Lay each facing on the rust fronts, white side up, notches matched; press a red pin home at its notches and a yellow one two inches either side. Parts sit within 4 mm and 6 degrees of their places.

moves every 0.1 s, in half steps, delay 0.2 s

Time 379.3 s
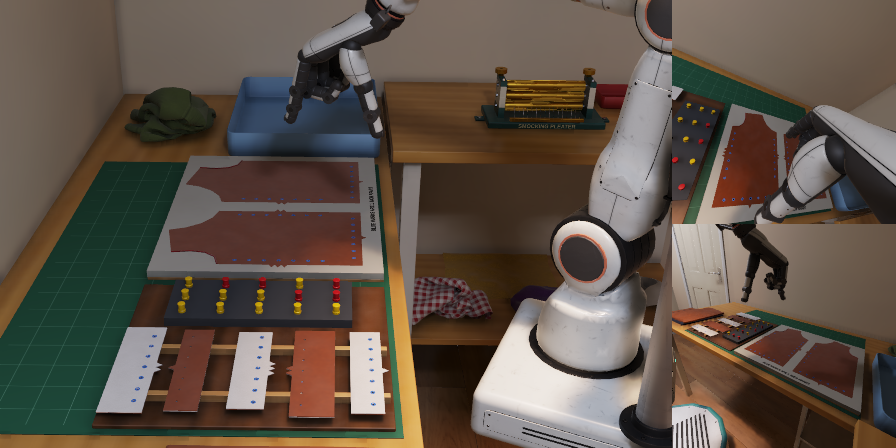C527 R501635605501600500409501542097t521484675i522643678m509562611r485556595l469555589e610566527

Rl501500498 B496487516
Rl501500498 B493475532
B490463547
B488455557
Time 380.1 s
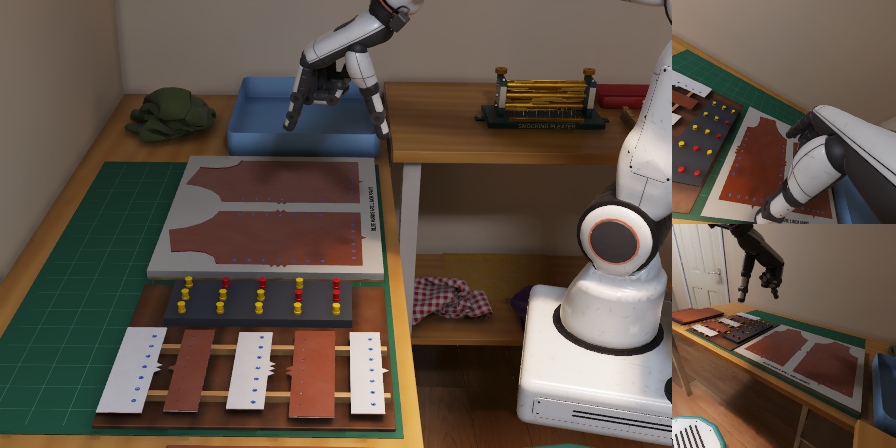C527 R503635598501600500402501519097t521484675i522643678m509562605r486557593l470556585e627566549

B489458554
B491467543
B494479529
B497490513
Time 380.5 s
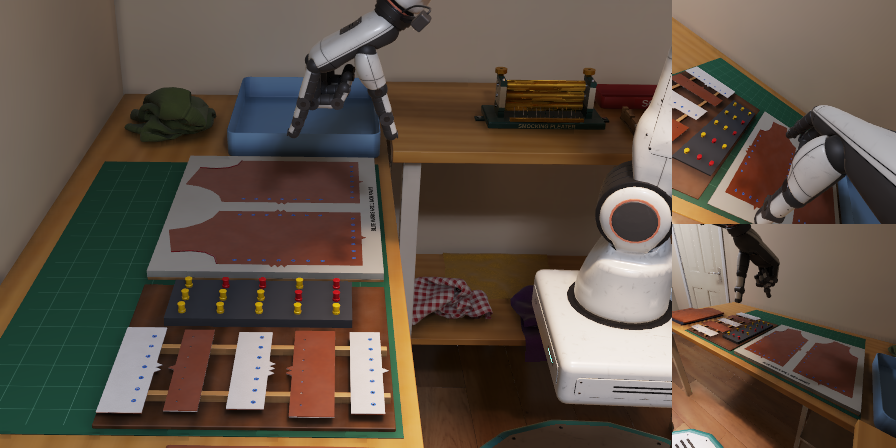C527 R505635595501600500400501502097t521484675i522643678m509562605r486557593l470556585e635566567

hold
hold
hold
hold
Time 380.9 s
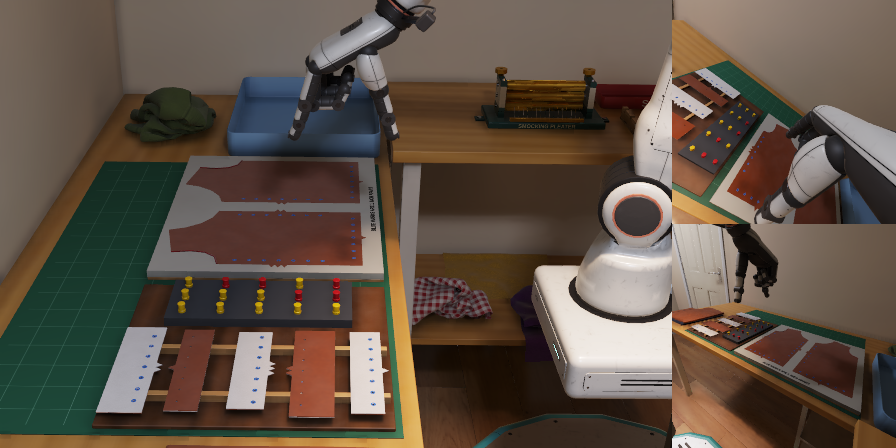C527 R505635594501600500400501500097t521484675i522643678m509562605r486557593l470556585e636566569

R503494492t500502501i499500500
R504490480t500507501i500494500
R506488466t500511501i500490500
R506490454t500514501i500489500
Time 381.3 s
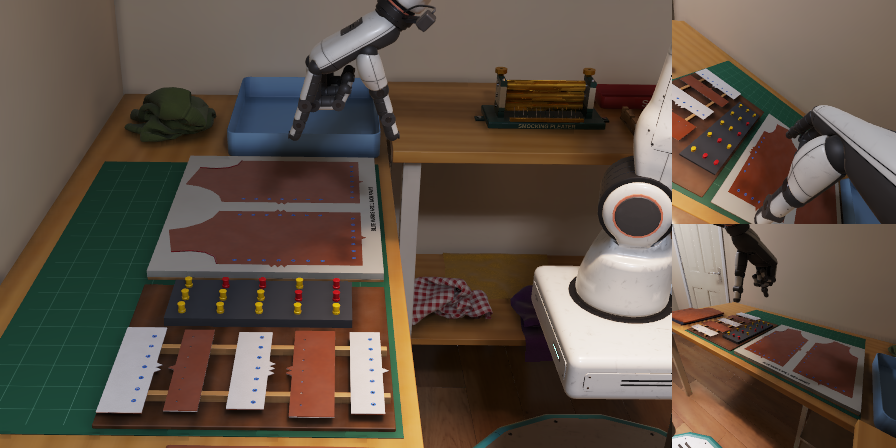C527 R505634592501600500400501500094t521486676i521641678m509562605r486557593l470556585e637567569

R509492443i500490500
R510494435i500489500
R511496427t500503498i500490500
R512496419t500508500i500490500
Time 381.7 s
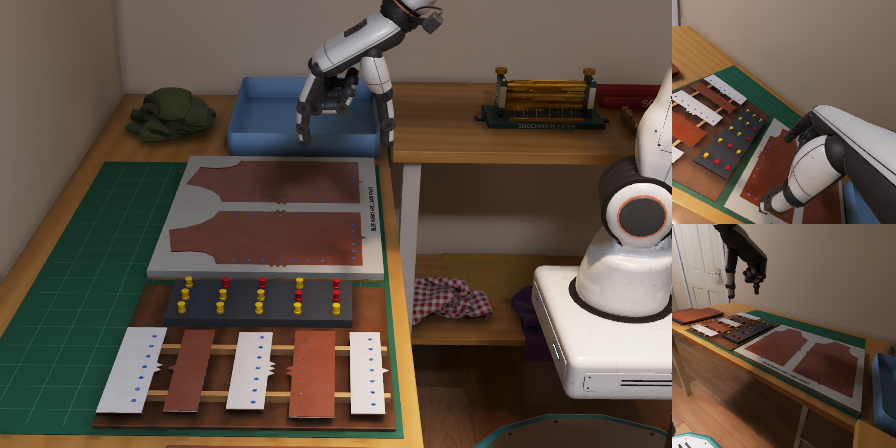C527 R507632580501600501400501500072t522501677i522626678m509562605r486557593l470556585e642567571

R512498419498500502500t500511500i500489500
R514498421t500511500i500489500
R514500419t500510500i500489500
R512500419t500510500i500494500
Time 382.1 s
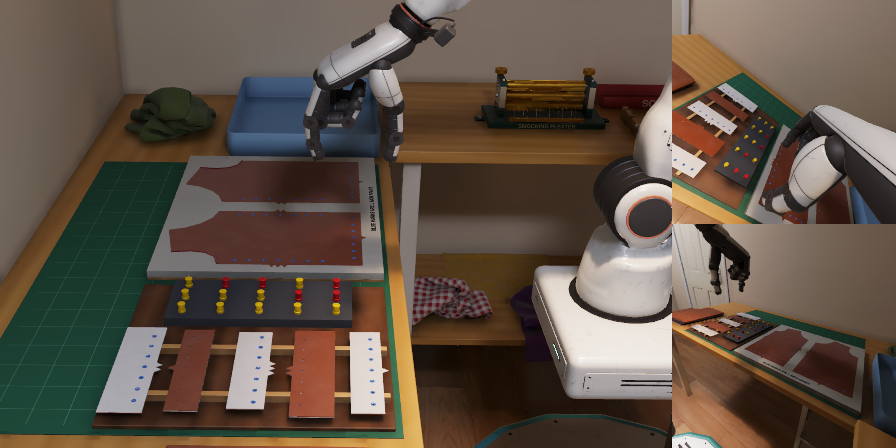C527 R509632562500600501400500500055t522511677i522612678m509562605r486557593l470556585e646568575

R512500421t500510500i500494500
R512502419t500510500i500495500
R511512423t500510500
R511524427t500507499i500490498m500500499r500501499l500500499
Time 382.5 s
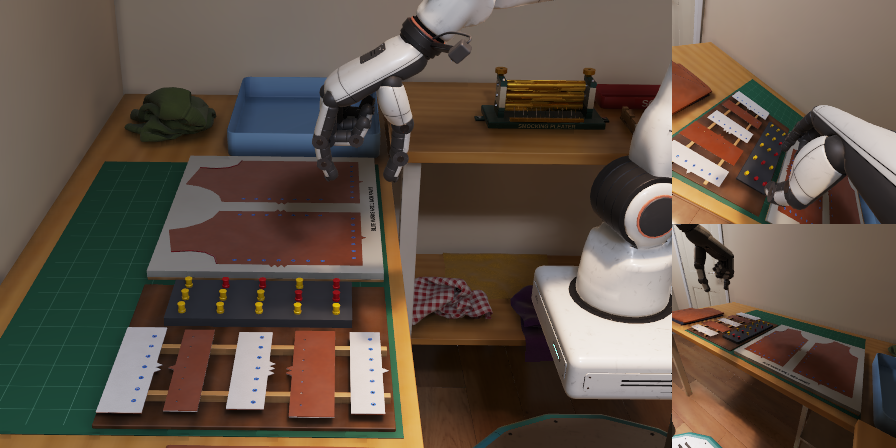C527 R512632544499600501400499500038t522523677i522604678m509562605r486557593l470556585e644568580

R510540433t500501500i500499500m500500501r500501500
R509552441498500502500t500502500i500499500m500500501
R508560451i499504500m500500501r500500501l501500500
R507566459
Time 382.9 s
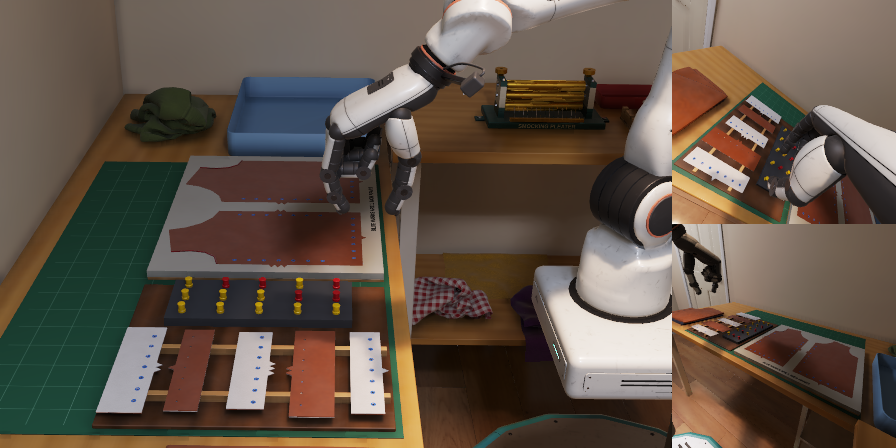C527 R514640529499600501400499501031t522529677i522601678m509562606r486557593l469556584e638567582

R506574465
R504574470
R505578476
R504576484498500502500
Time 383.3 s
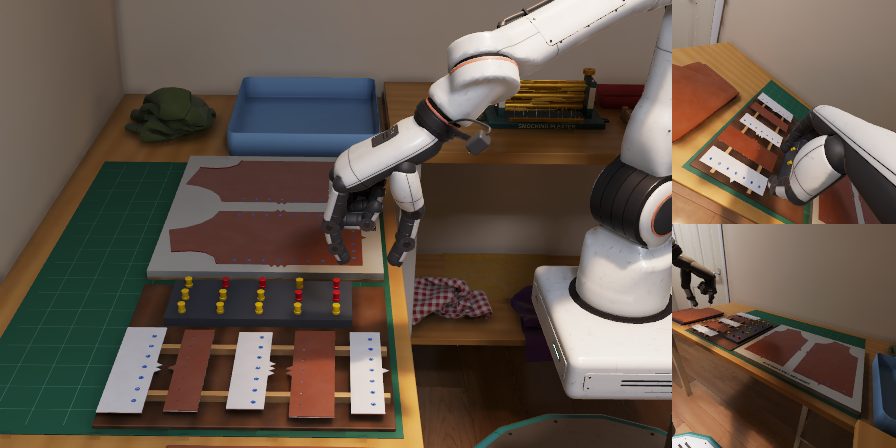C527 R515656520499600501400499500030t522531677i521602678m509562606r486557594l470556584e632566580

R503576490
R501568494
R500556496
R500548500
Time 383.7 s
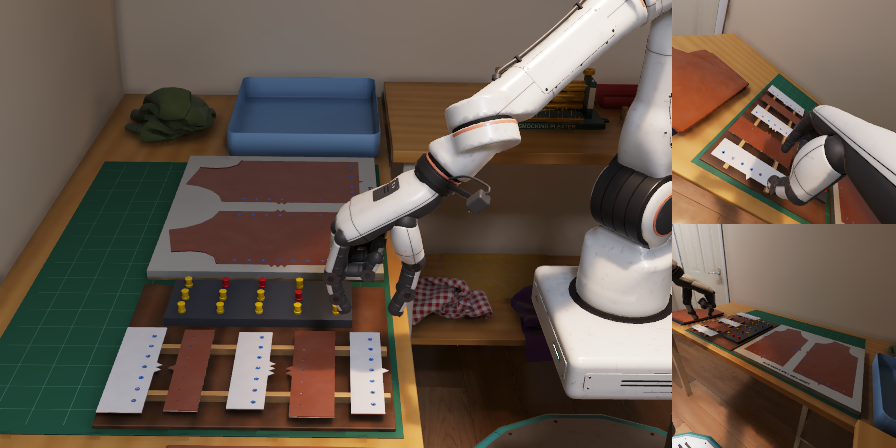C527 R515672517499600500400499500030t522531677i521602678m509562606r486557594l470556584e626565576

R502536502
R502524502
R500512502
hold
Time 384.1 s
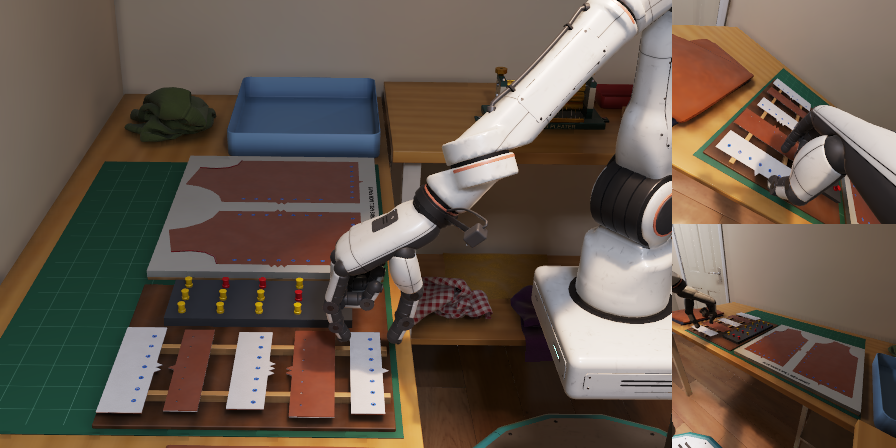C527 R515681517498600500400498500030t522531677i521602678m509562606r486557594l470556584e623565574

hold
hold
R502498502
hold
R502496502
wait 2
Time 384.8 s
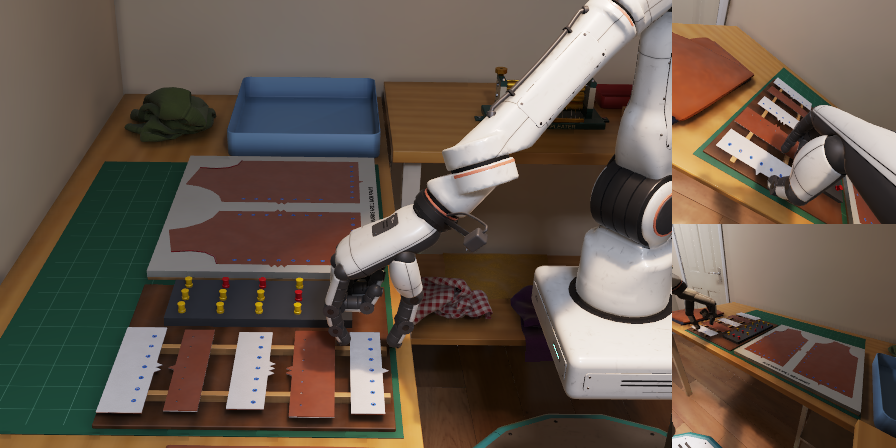C527 R515681517498600500400498500030t522531677i521602678m509562606r486557594l470556584e623565573

hold
R500502502
R500506504
R500510504
R500510504502498500500
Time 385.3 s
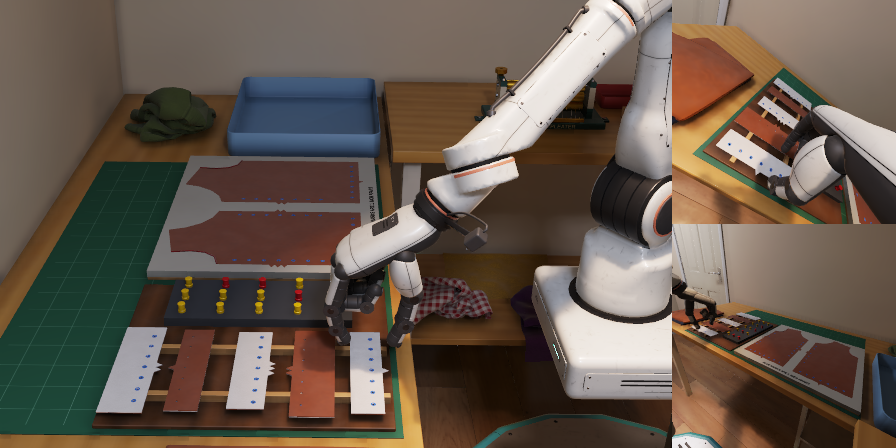C527 R515682517498600500400498500030t522531677i521602678m509562606r486557594l470556584e622565573

R500510504
R500510502500500500500
R500510502
R500508502
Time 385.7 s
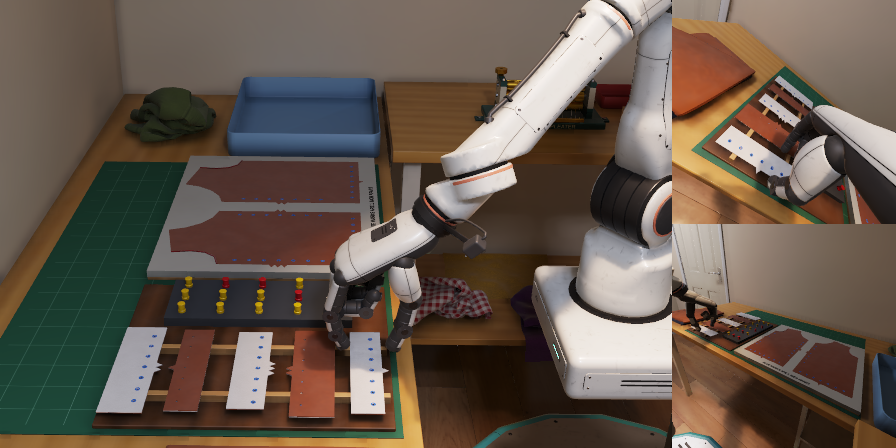C527 R515684518498600501400498500030t522531677i521602678m509562606r486557594l470556584e621565572

R502510502
R502510502
R500510500
R500510500
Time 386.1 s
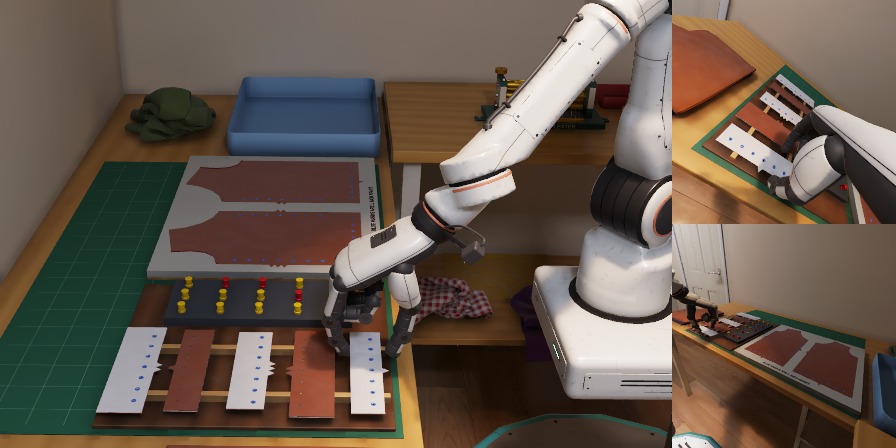C527 R515687518498600501400498500030t522531677i521602678m509562606r486557594l470556584e620565571

R502510502
R502508502
R500506502
R500504502
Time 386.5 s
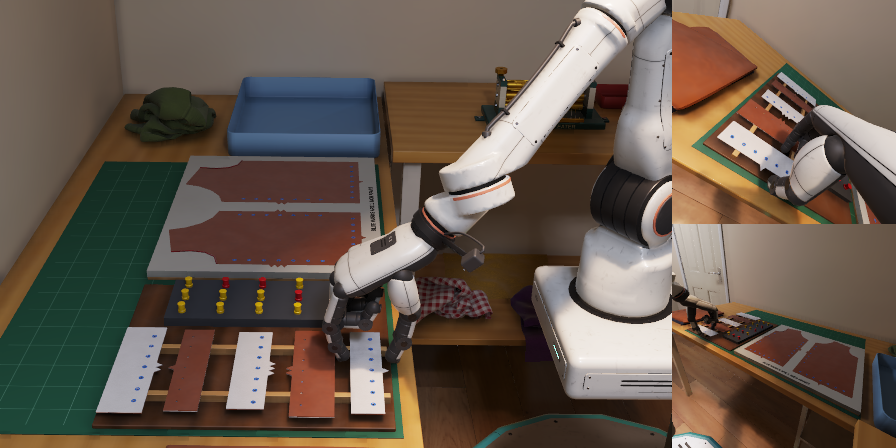C527 R515689518498600501400498500030t522531677i521602678m509562606r486557594l470556584e618565571

R500504502
R502504502
R502504502
R500504500
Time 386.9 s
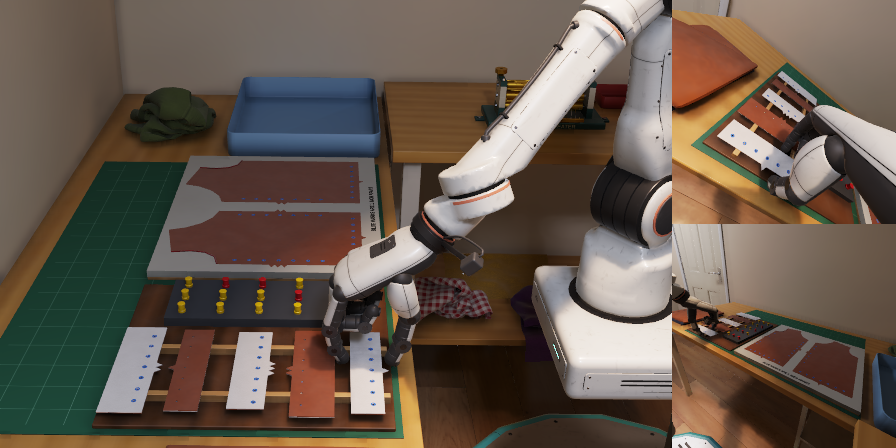C527 R515690518498600501400498500030t522531677i521602678m509562606r486557594l470556584e618565570

R500504500
R502498502i500500501
R502498502
hold
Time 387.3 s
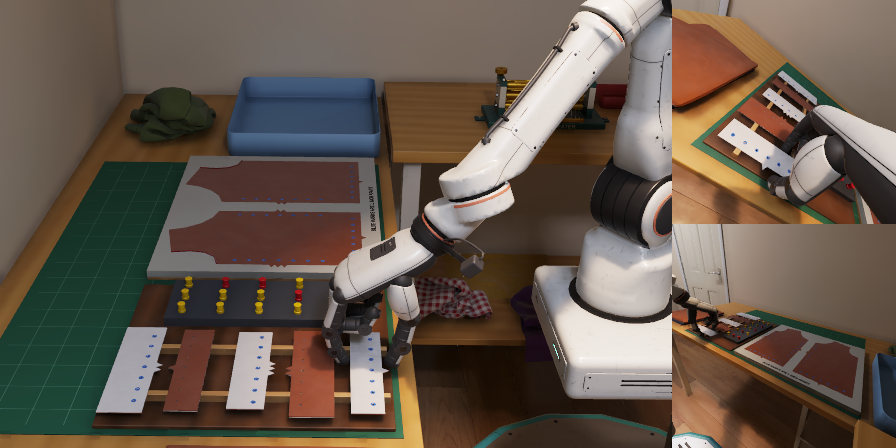C527 R515691518498600501400498500030t522531677i521602678m509562606r486557594l470556584e618565570

R500500500
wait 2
Rt500504500i500496500
Rt500505500i500494500
Rt500505500i500494500
Rt499500500i500493500
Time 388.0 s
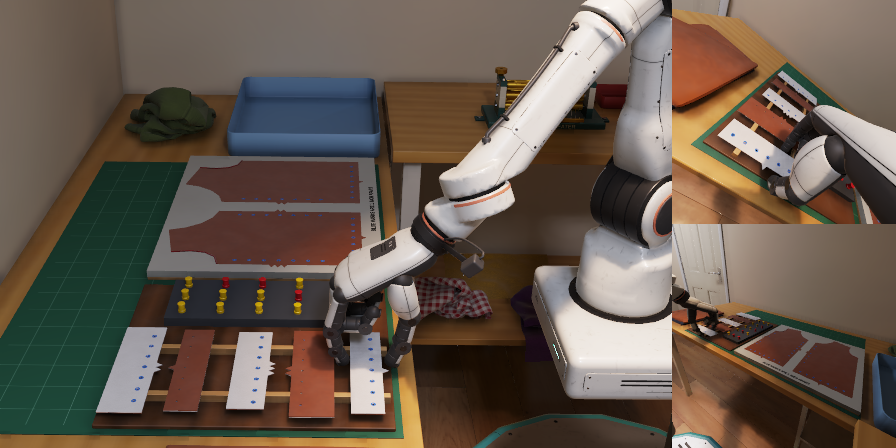C527 R515691518498600501400498500027t522533677i521601678m509562605r486557594l470556584e618565570

Ri500496500
Rt500504499i500494499m500500499r500500499
Rt501509498i501492497m500500496r500500496l500500497
Rt501511498i501490497m500499495l501500496
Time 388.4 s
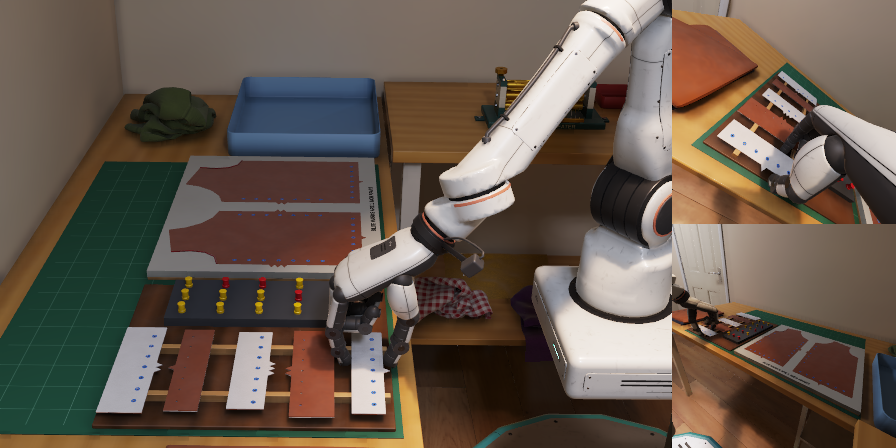C527 R515690518498600501400498500025t521533677i521598679m509561605r486557594l470556584e618565570

R500498500t501512498i501489498m500500495r500500496
R500486502m500500495r500500496l501501496
R500470504m500500495r500500496
R501452512m500500496r500501496l500501497
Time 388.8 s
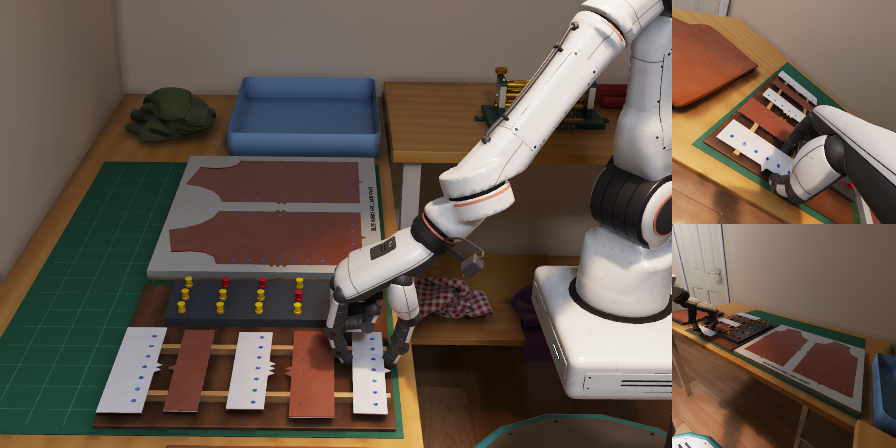C527 R515690517499600501400499500022t521535677i521596678m509561600r486557589l470556581e618565570

R501442526m500500496r500501496l500501497
R499444556m500500496r500501496l500501497
R496452584502500500500m500500496r499501496l500501497
R494468598
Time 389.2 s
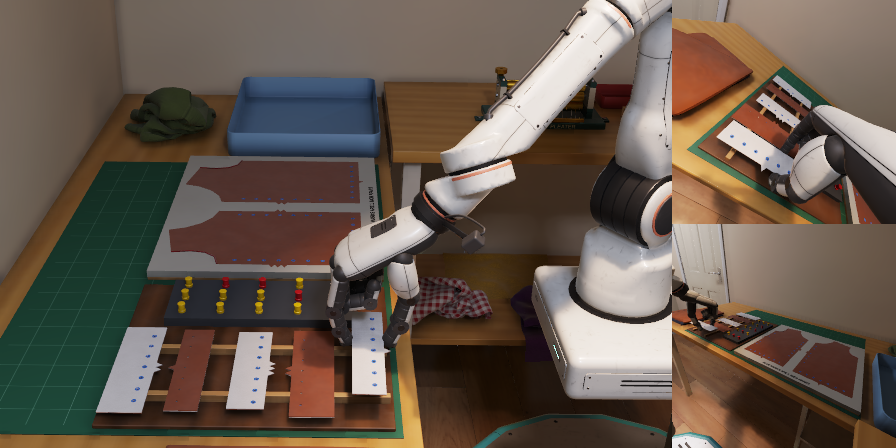C527 R515680522498600501400498500022t521535677i521596678m509561594r486558584l470558576e627565576

R494480602502500498500m500502498r499502498l500501498
R493490606504500498500
R493496608
R495500608504500500500m500501499r500502499
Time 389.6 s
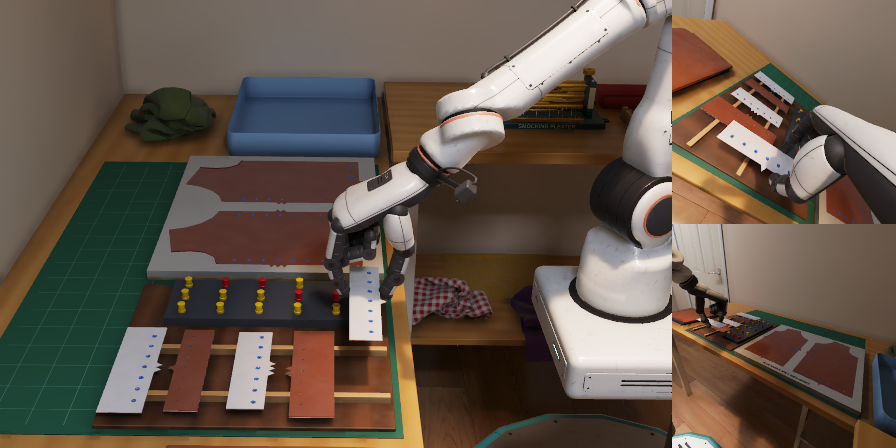C527 R514674543499600501400499500023t521535677i521596678m509563590r486559581l469559573e637567578

R495500608
R495500606506500501500
R493500606
R493500608
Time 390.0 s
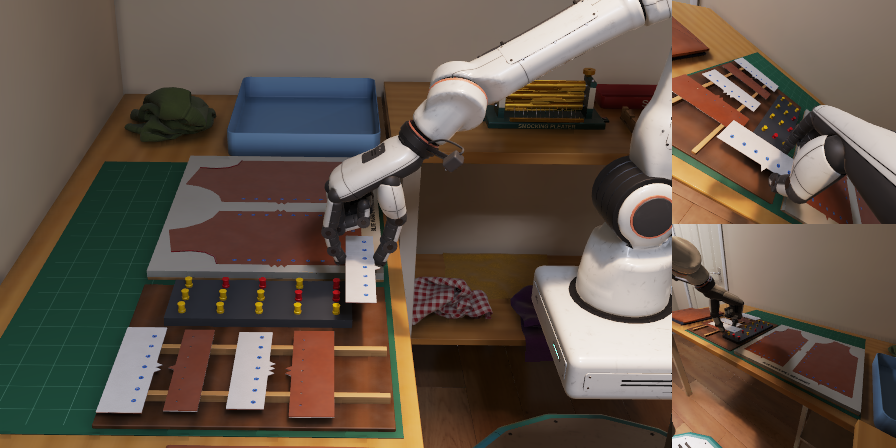C527 R513674566499600502400499499024t521535677i521596678m509564589r486561580l469559573e641567573

R493500610504502498500
R495502608
R495506606506500499500
R493514606
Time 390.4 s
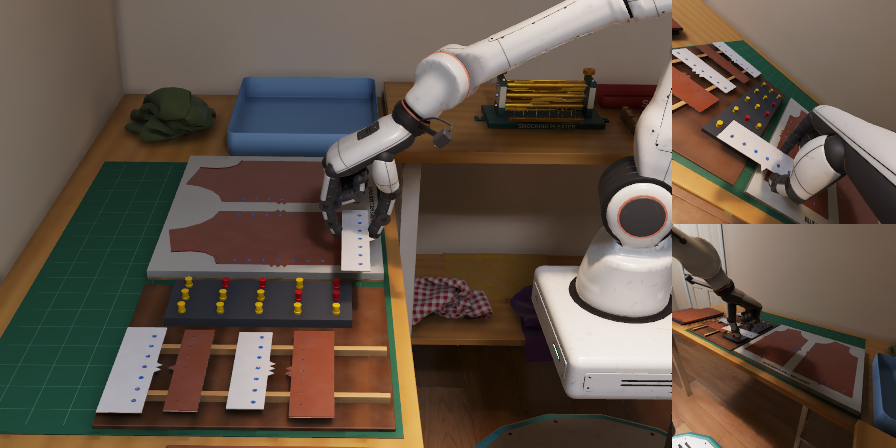C527 R511673589499600503400499500024t521535677i521596678m509564589r486561580l469559573e635566570

R494522600
R496530582504500500500
R498536562
R498536534
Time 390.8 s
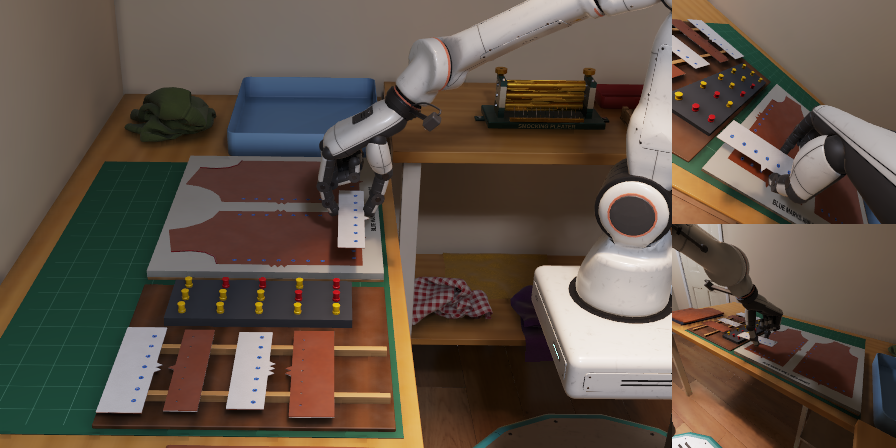C527 R510677611499600505400499500024t521535677i521596678m509564589r486561580l469559573e624565573

R499532512
R502518500
hold
R500498498502500500500
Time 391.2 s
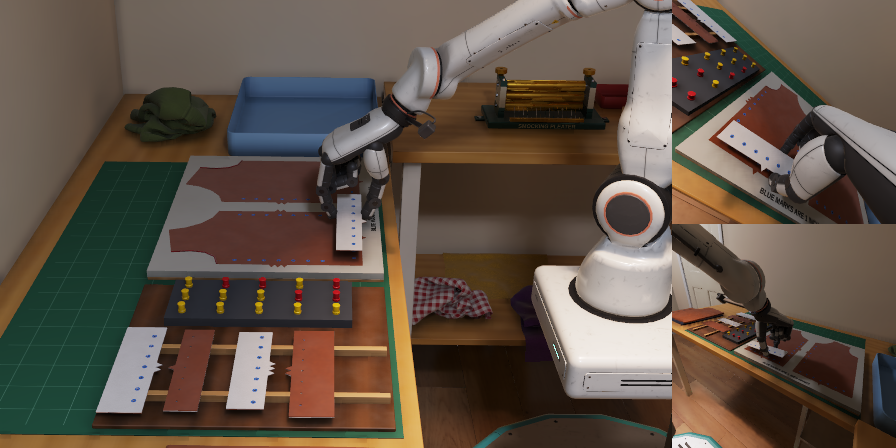C527 R510684618499600505400499500024t521535677i521596678m509564589r486561580l469559573e619565576

hold
hold
hold
hold
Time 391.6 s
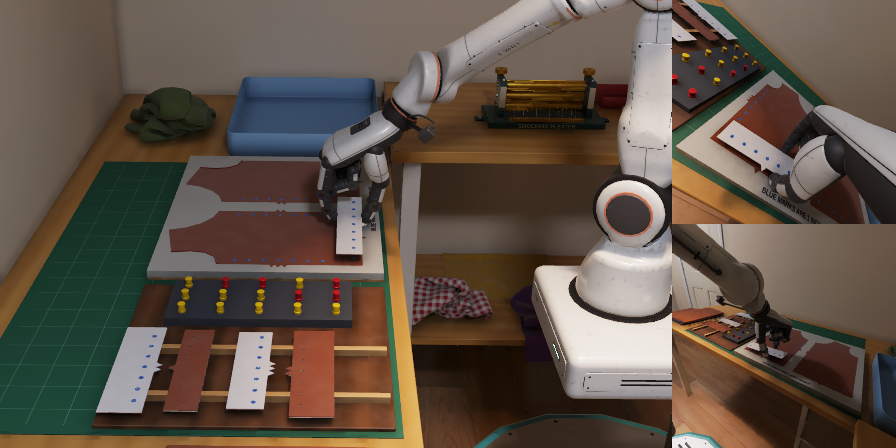C527 R510684618499600506400499500024t521535677i521596678m509564589r486561580l469559573e619565575

R500500498
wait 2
R502500500
R502508498502500500500
R500514496506498499500
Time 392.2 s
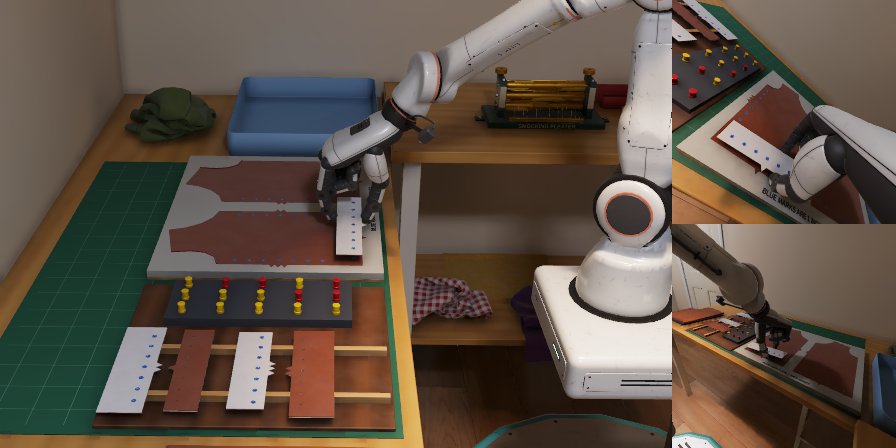C527 R510684618499600506400499499024t521535677i521596678m509564589r486561580l469559573e619565575

R500514498
R502512498
R502508500
hold
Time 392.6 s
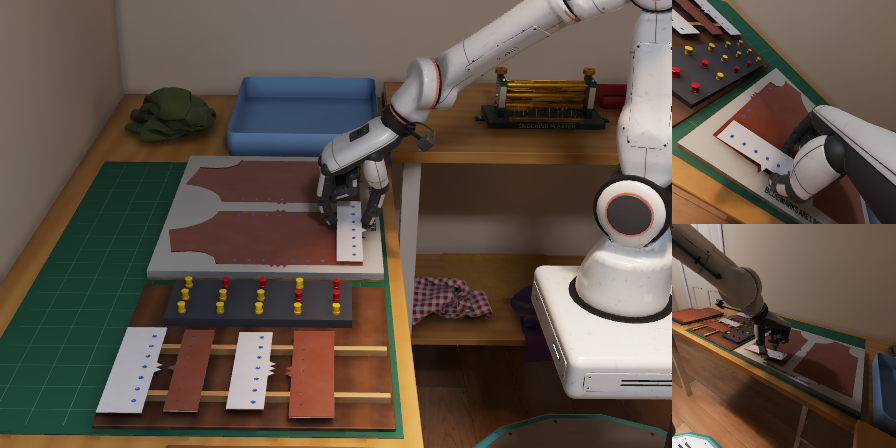C527 R510687617500600509400500499024t521535677i521596678m509564589r486561580l469559573e618565576

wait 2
Rt500505499i501494499
Rt501500500i500499500
Rt500499500i500501500
Rt500499500i500502500
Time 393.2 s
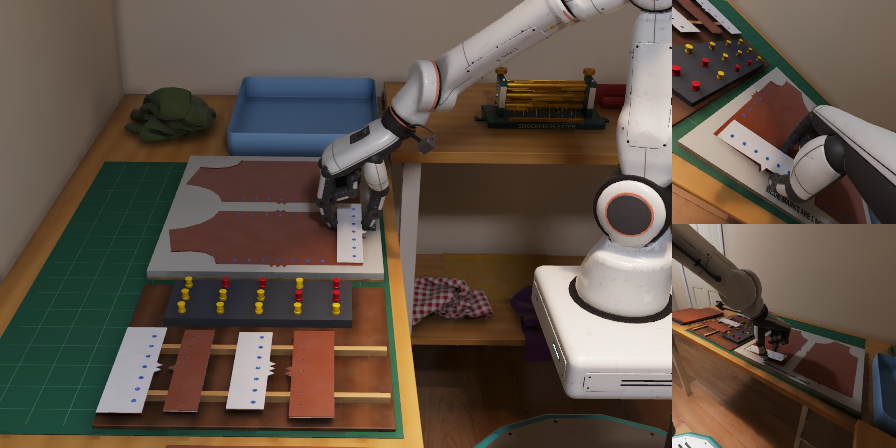C527 R510688617500600509400500499024t521535677i521596679m509564589r486561580l469559573e618565576

Rt500498500i500502500
Rt500497500i500503500
Rt500491500i500510500m500499506r500499502l500499502
Rt500485500i501516499m500499508r500497509l501497508
